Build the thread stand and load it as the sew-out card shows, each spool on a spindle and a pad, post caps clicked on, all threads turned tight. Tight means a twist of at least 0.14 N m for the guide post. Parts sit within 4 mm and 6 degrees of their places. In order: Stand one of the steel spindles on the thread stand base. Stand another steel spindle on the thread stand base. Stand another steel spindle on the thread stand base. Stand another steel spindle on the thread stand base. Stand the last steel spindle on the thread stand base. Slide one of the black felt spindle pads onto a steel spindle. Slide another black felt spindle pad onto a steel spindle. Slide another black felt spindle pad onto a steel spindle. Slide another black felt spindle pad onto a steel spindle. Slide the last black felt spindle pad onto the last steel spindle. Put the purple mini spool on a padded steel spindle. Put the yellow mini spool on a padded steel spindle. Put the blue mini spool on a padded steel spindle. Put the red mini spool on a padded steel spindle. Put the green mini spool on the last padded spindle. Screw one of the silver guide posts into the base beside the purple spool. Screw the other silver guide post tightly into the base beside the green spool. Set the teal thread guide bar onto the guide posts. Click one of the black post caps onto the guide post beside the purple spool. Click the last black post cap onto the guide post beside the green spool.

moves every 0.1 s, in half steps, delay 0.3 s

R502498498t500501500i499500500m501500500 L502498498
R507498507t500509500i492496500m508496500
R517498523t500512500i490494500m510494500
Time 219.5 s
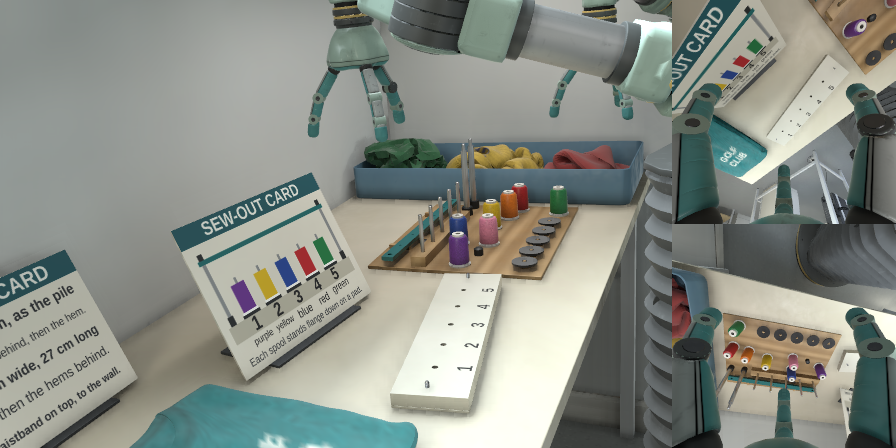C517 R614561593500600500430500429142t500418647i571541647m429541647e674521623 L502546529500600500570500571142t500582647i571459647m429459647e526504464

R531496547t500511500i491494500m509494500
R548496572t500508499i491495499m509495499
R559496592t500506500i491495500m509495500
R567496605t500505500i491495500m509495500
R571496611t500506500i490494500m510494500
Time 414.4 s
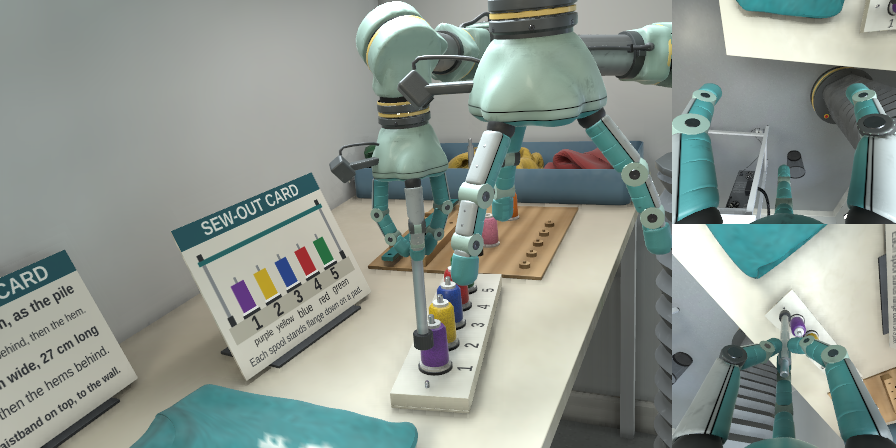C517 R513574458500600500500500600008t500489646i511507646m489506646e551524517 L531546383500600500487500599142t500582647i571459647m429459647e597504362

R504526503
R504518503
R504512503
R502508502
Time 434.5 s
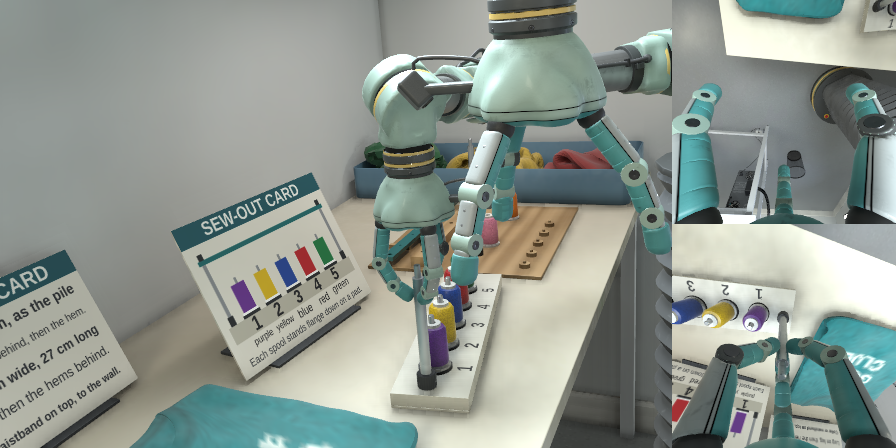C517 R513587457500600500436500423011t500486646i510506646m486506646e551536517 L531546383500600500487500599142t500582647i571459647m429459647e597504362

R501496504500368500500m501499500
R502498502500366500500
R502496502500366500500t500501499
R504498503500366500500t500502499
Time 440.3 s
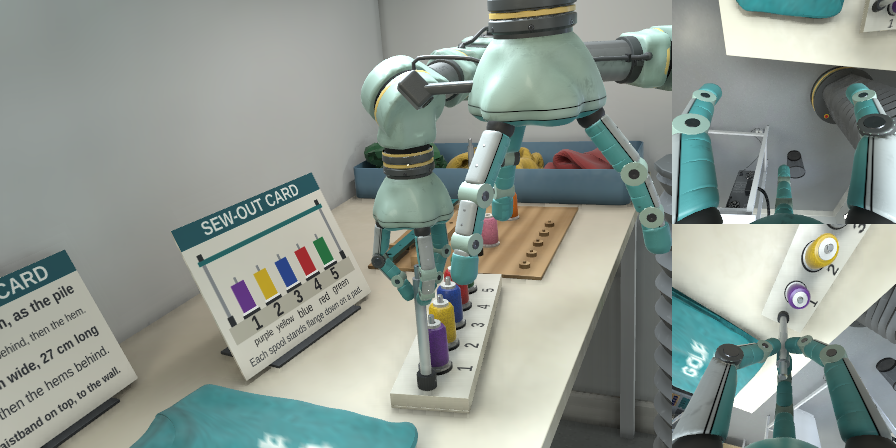C517 R513587458500600500590500456008t500487645i510504645m489507645e551528518 L531546383500600500487500599142t500582647i571459647m429459647e597504362

R502496498500634500500
R500496500500634500500
R500496500500634502500i486499493
R500496502500634502500
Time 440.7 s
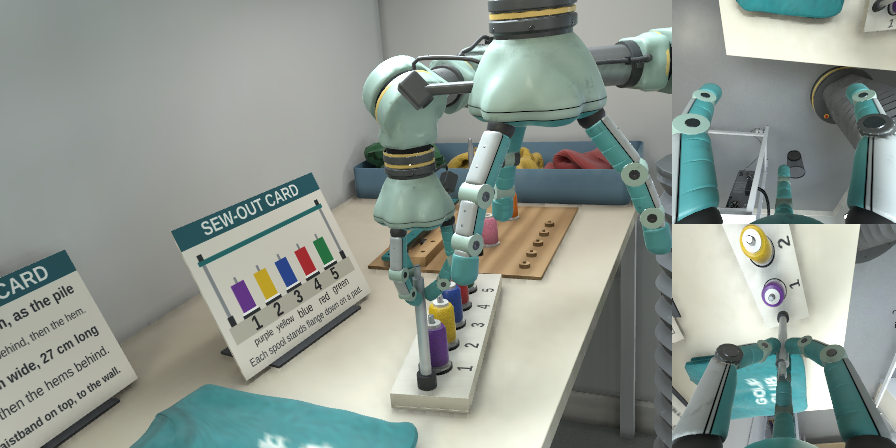C517 R513587458500600500532500405008t500487645i510504645m488506645e551531518 L531547383500600500487500599142t500582647i571459647m429459647e597504362

R502496502500626502500
R502496502500590500500e501522490 Le493502503
R502496502500548500500
Rt500507497i490499495m510492494
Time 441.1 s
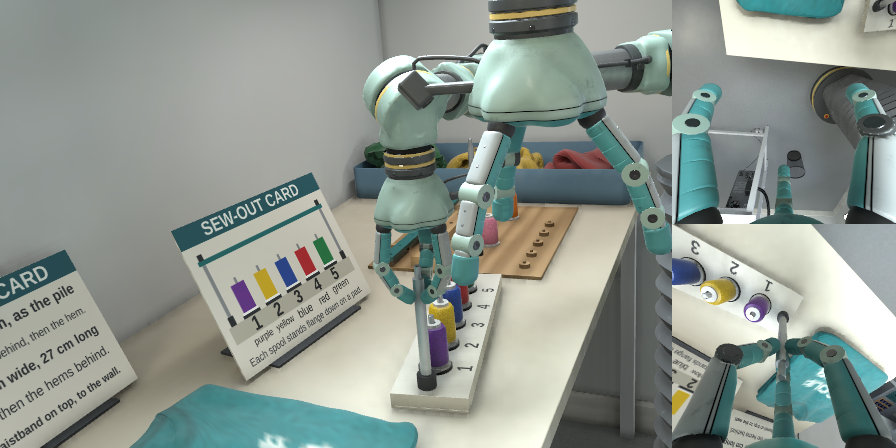C517 R513587458500600500456500410008t500487645i509505645m487506646e551534518 L531546383500600500487500599142t500582647i571459647m429459647e597504362

Rt500505498i492500497m508493495
hold
hold
Ri492499496
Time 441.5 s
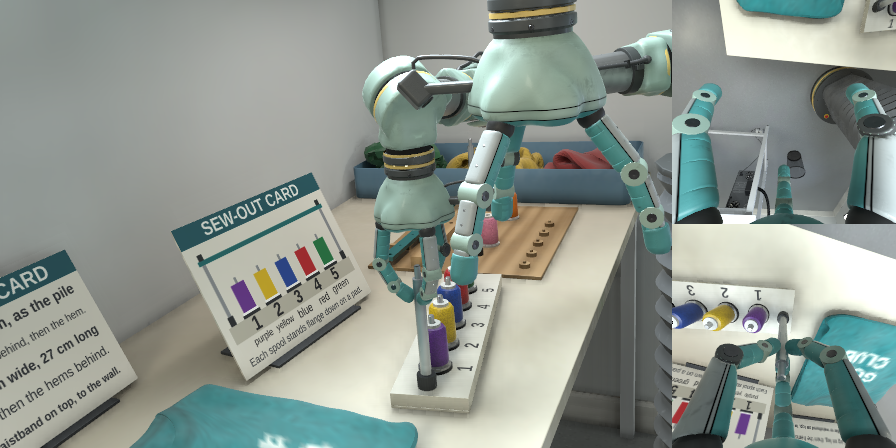C517 R513587457500600500431500428009t500487645i508505645m487506646e551537517 L531546383500600500487500599142t500582647i571459647m429459647e597504362

R501496504500498500500t500504498i494499497m506495496
R501496504500484500500t500501499i498499499m502498499
R501496504500466500500t500499500i501500500m499500500
R501498504500430502500m499500500
R501498504498400502500
R504498503498376500500
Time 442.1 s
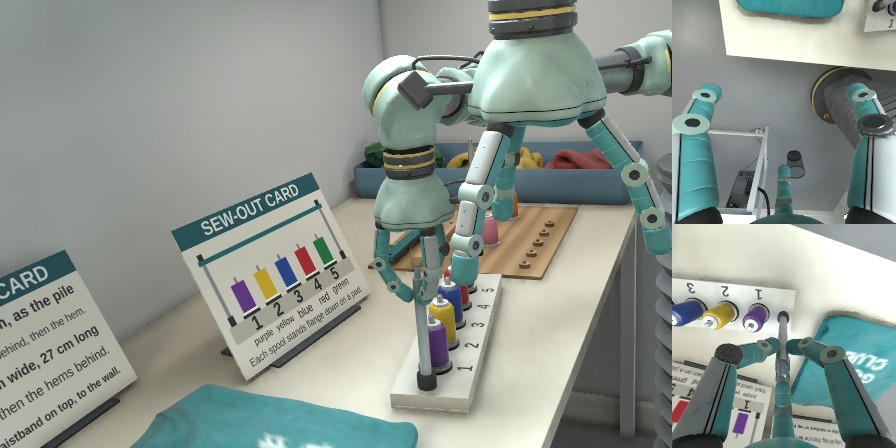C517 R513587457500600500434500424010t500486646i509506645m486506646e551537517 L531546383500600500487500599142t500582647i571459647m429459647e596504362

R504496503500370500500m501500500
R502496502500368500500
R502498502500366500500
R502498502500366500500
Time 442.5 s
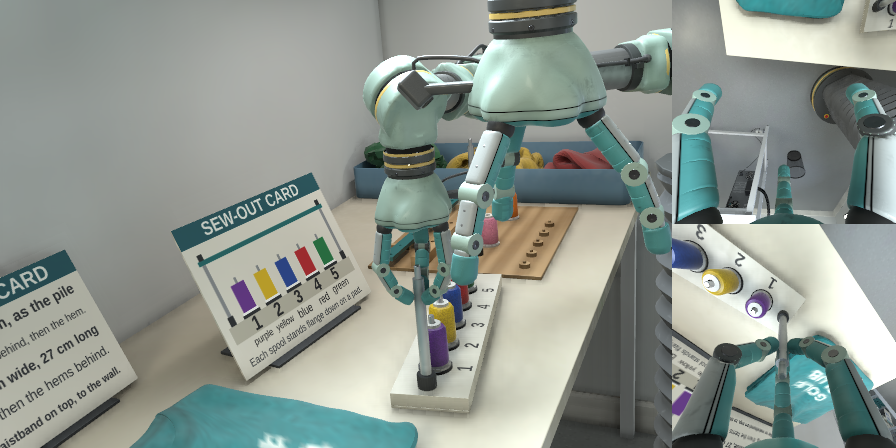C517 R513587458500600499487499401012t500485646i510507646m486506646e551535518 L531546383500600500487500599142t500582647i571459647m429459647e596504362

R504498503500366500500i499499499
R504496503500366500500
R502496502500366500500t500502499i499498499
R502496502500366500500
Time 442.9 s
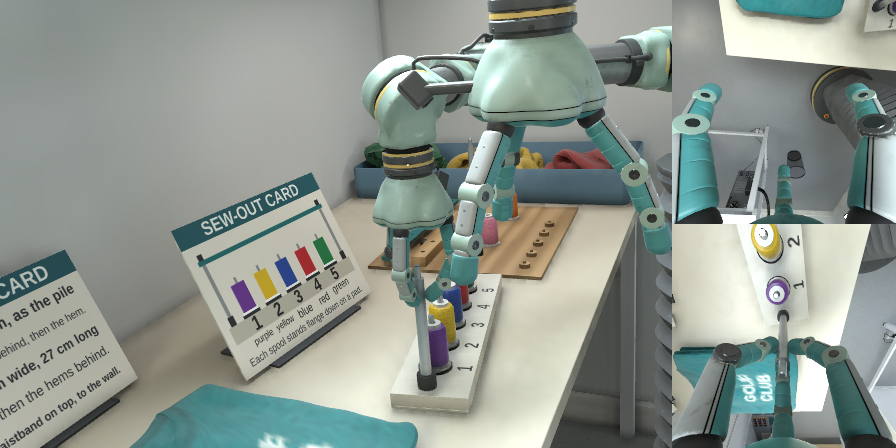C517 R513587458500600500561500420012t500484646i510508646m486506646e551531518 L531546383500600500487500599142t500582647i571459647m429459647e596504362

R502498502500368500500
R502498502498368500500i499496499
R502498502498366500500e501500492
R502498502498366500500i498495498
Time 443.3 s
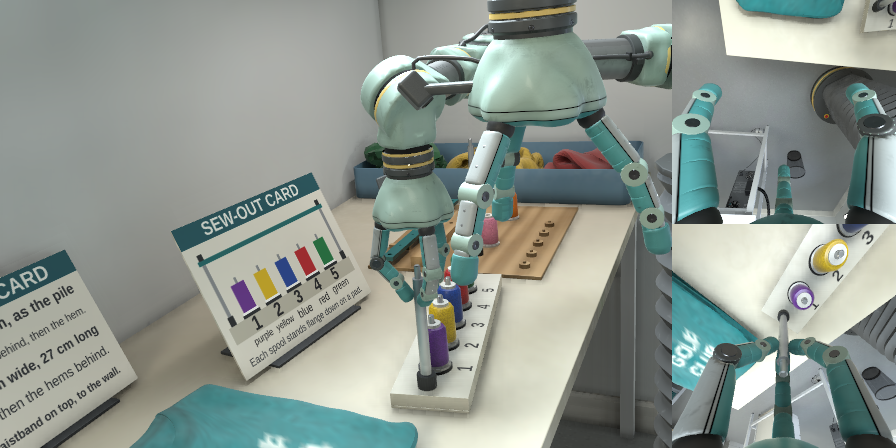C517 R513587458500600500599500487013t500485646i510509646m486506646e551527518 L531546383500600500487500599142t500582647i571459647m429459647e596504362

R502496502500366500500i498494498
R502496500500366500500
R504496501500366500500i498493498
R504498501500366500500
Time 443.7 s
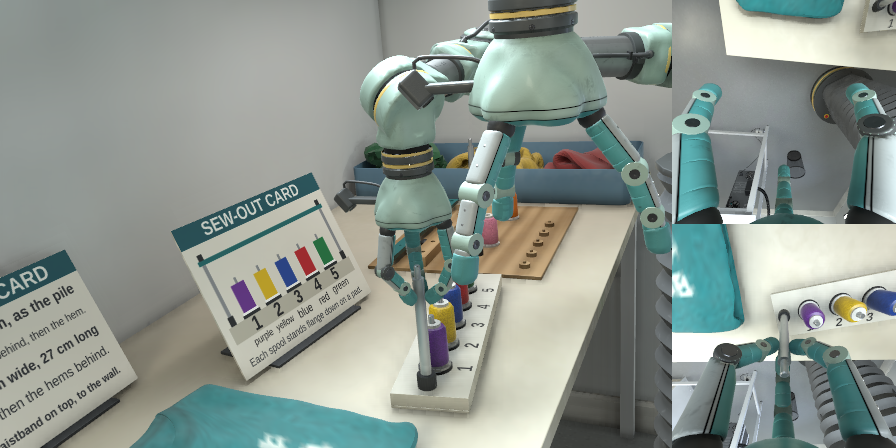C517 R513587458501600500579499561012t500485645i510509646m486506646e551526517 L531546383500600500487500599142t500582647i571459647m429459647e596504362

R504498501498366500500t500499500
R504496501498366500500i496495498
R504496501498366500500
R506498501500366500500t500501500
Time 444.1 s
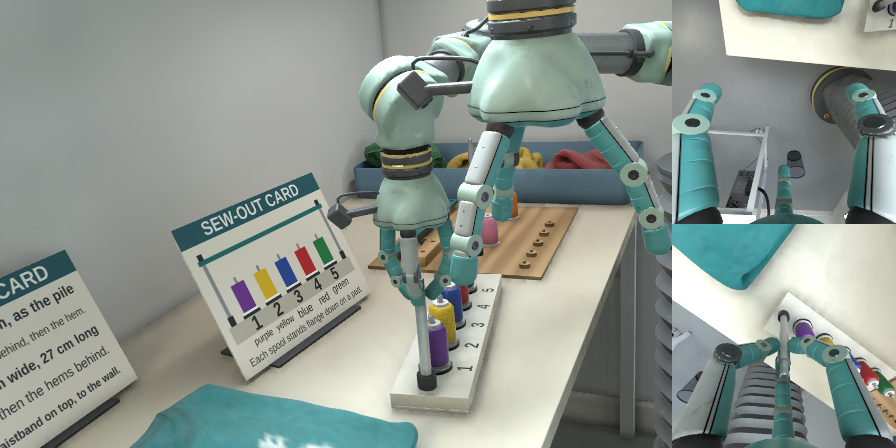C517 R513587458501600501513499599012t500486645i511506646m486506646e552523517 L531547383500600500487500599142t500582647i571459647m429459647e596504362

R506498501500366500500i495496497
R506498501500366500500
R506496503500368500500
R506496503500368500500
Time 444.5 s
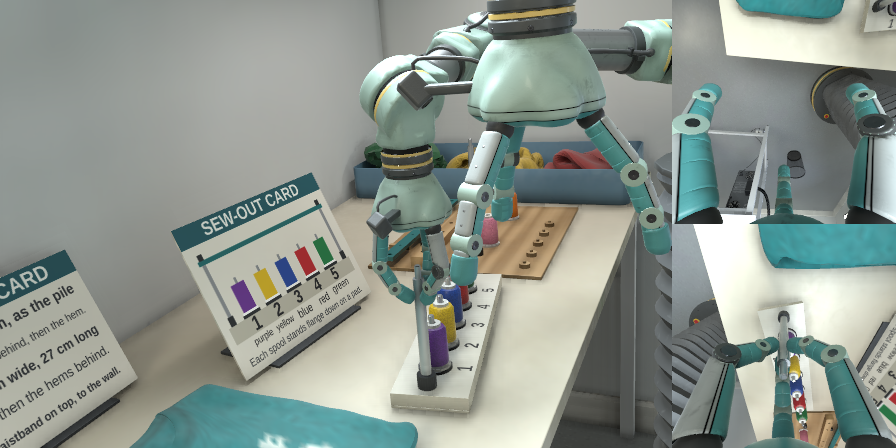C517 R513587458500600501439500579012t500485645i511506646m486506646e552521516 L531546383500600500487500599142t500582647i571459647m429459647e597504362

R504496503500374500500i496496497m502500499
R503498505500410500500
R504498503500452500500i496497497m503500499
Ri496497498
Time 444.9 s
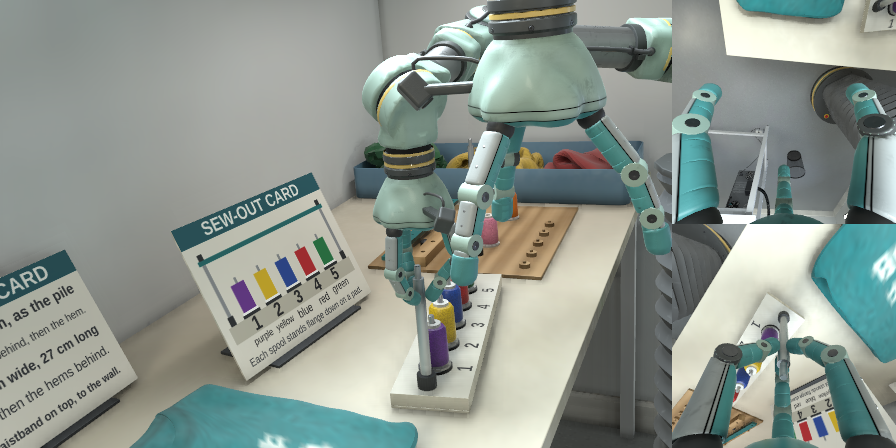C517 R513587457499600501401499513012t500486645i510506645m485506646e552519516 L531546383500600500487500599142t500582647i571459647m429459647e597504362

hold
hold
R503498505500504500500i499498499m505501498
R503498505500508500500t500505498i493495496m511497495
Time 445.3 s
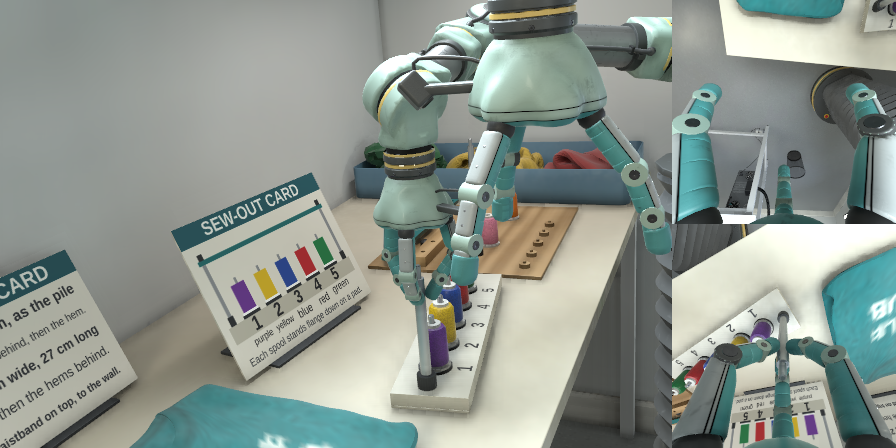C517 R513587457499600501402499482011t500486645i509506645m485506646e552519516 L531546383500600500487500599142t500582647i571459647m429459647e597504362

R503498505500518500500t500511495i487492492m517492491
R504496503498532500500t500513493i483490489m518490489
R504496503498566500500t500511494e497516493
R504496503500600500500m516490490
R504496503500624500500i483491489
